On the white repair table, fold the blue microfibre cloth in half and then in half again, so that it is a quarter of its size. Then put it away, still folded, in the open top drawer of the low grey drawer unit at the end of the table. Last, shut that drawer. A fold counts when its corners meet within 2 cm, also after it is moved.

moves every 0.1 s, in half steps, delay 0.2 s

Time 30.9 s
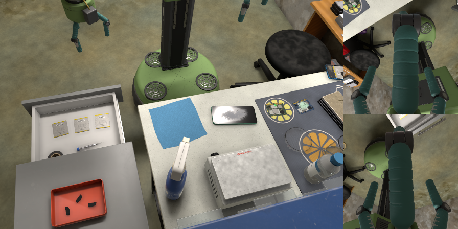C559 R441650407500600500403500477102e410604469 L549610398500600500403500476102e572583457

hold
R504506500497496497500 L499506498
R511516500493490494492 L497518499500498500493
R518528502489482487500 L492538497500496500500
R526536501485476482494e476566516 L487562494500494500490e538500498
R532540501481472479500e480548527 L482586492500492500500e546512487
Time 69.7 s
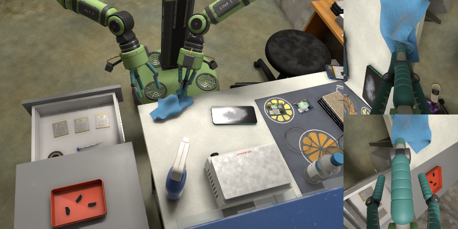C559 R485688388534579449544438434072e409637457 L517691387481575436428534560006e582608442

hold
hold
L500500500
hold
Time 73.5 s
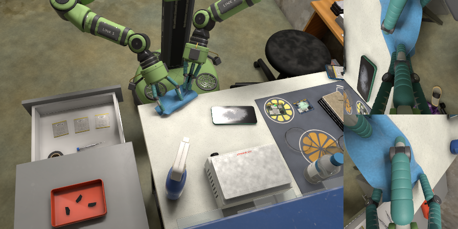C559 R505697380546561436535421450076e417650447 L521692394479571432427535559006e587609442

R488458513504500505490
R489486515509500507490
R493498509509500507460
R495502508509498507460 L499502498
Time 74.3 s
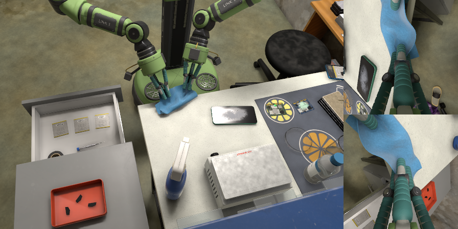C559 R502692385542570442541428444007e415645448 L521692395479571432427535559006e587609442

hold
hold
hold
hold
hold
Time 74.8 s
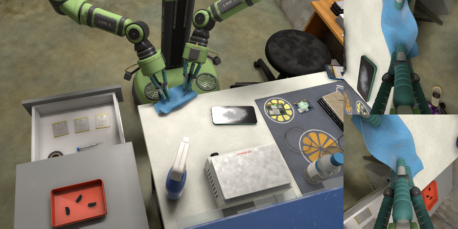C559 R502693385541571443541429442007e415646448 L521692395479571432427535559006e587609442

R501496497500500500510
R502492495500500500518
R504488494
R503492497500500500504
R500496500501500502500
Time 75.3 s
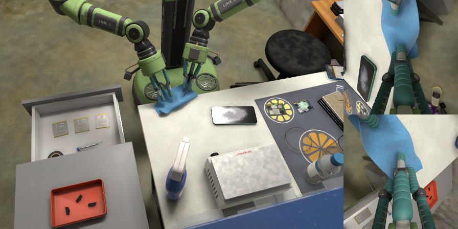C559 R502692384541571443541429442025e416645448 L521692395479570432427535559006e587609442

R500500504503500503500
R498502507
R497502508505500502500
hold
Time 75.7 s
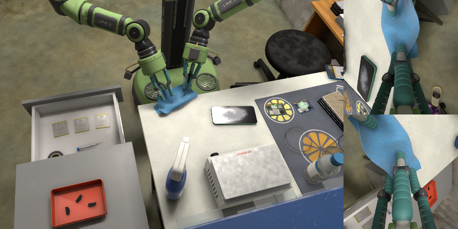C559 R502691385540572443542431441029e416645447 L521692395479570432427535559006e587609442

hold
hold
hold
hold
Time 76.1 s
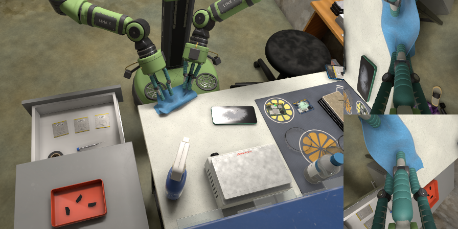C559 R501692385540573445542432440029e416645447 L521692395479571432427535559006e587609442

hold
hold
hold
hold
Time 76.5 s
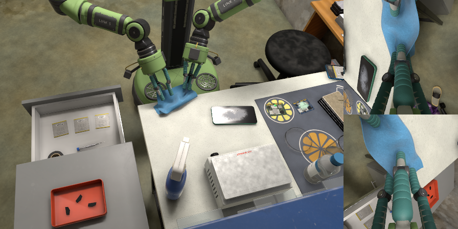C559 R501692385540573445542432440029e416645447 L521692395479571432427535559006e587609442

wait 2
R499502503500500500487
R498506505500500500471
R497510508
R497510508
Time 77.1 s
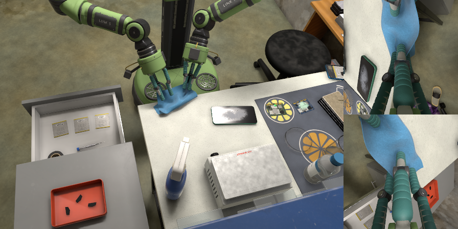C559 R501692385540573445542432440024e416645447 L521692395479571432427535559006e587609442

R498508505
hold
hold
hold
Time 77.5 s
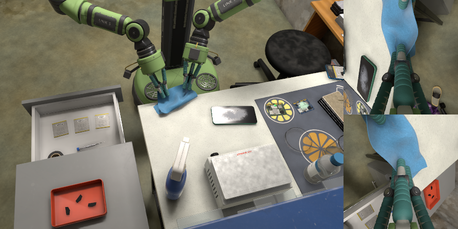C559 R501693387540573445542432440006e415645448 L521692395479571432427535559006e587609442

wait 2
R498488494 L499492492502500499500
R495478487501502502500 L498486484504500499500
R492470479501504502500 L496482474
R493472477503504501500e503486490 L496486472504500499500
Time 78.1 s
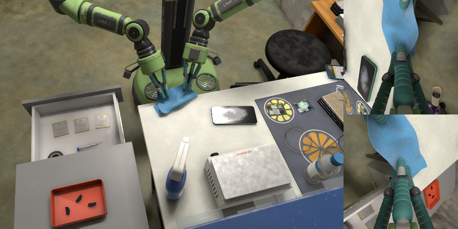C559 R501692386540573445542432440006e415645448 L521692394480571432427535559006e587609442

R494476472503504501500 L494488468506500498500
R492478469503502503500 L495490464507500497500
R490480463506502504500 L494492455507500497500
R488480457506500504500 L493496449509500496500
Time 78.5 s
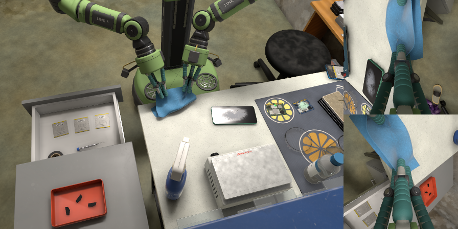C559 R499687382537575445541433438006e416643446 L520689388481573435427534560006e586606443

R491484454507500506500 L495498446509500496500e490524491
R494488451507500506500 L497498448510500498500
R500494451507500506500 L502502448508500499500
R502500450506500504500 L506504448508500499500
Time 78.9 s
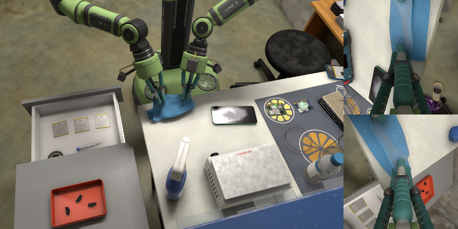C559 R497684374535578448543437435006e418642443 L519688379482577439428532562006e583607442

R505504451506500504500 L507508450507500497500
R506504453506500504500 L506506455506500498500
R508504460 L507506461504500499500
R507502467 L508506469
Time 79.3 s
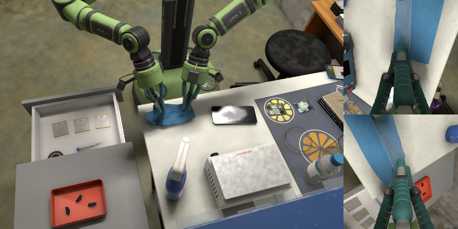C559 R498684365533581451545441433006e424643437 L520689370483581444428529564006e581613440

R505502474 L509504473
R504502477 L508504476
R504502483 L506502481
R504502488 L504502488
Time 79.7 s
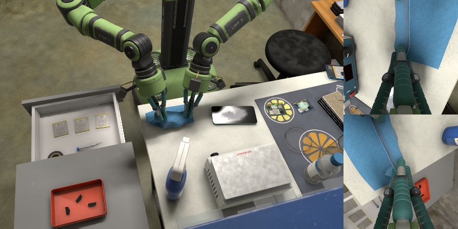C559 R499685359532582452546442432006e428644433 L521690364483581445429529564006e580618439

R502500493 L502500493
hold
L500500500501500497500
hold
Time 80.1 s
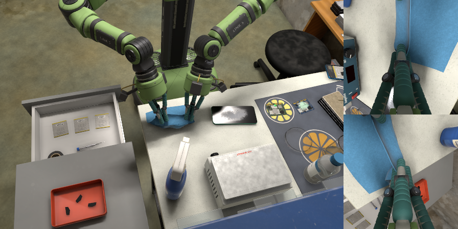C559 R500685357532582452545442432006e430644431 L521690362483581444429529564006e579620439

hold
R493500505 L498500501498494501500
R488500509497500499500 L497500503494488502500
R484500515495500498500 L496500506494486502500
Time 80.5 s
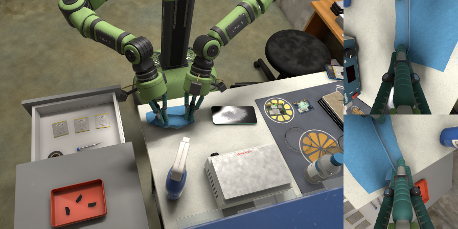C559 R500685357532582452545442432006e430644431 L521690362484582445429529564006e579621439

R482500515494500496500 L494500507494484502500e494498502
R483500517494500496500 L495502508494482500500e494506500
R483504517494500496500 L493504509494482500500e491510499
R483508522494500496500 L493504511492480501500e491510499
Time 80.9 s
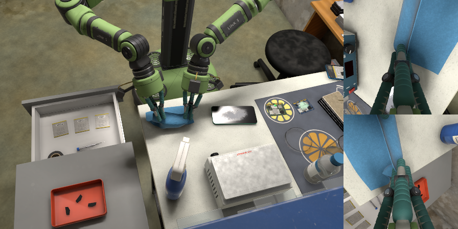C559 R497685359533580449544439434006e427644434 L520690363488580441423530556006e577619439

R480514527494500496500 L492506514494478500500e489518498
R482518526 L493508515494478500500e487518499
R485520523497500497500 L494510513494480500500e485516499
R487522518497500497500 L497510510495484498500e483512500
